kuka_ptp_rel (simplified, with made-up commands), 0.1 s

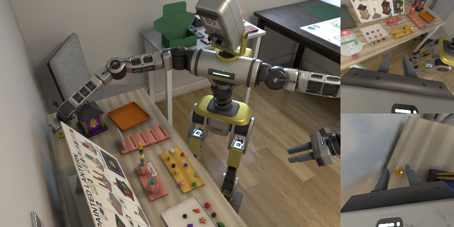R joints 85 59 -119 41 -105 62 91, 443 -712 63, -6 -58 -81, -99 10 0, 44. L joints 20 94 -20 98 -33 78 -81, 379 341 262, 13 -80 -58, -99 -16 -1, 32. Torso joints 469. Base. Camera 1148 230 1003, -70 -32 -64, -41 91 -1

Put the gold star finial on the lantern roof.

R: PTP_REL {A1 -1.16, A2 -0.39, A3 0.13, A4 -0.70, A5 0.29, A6 -1.05, A7 -0.13}
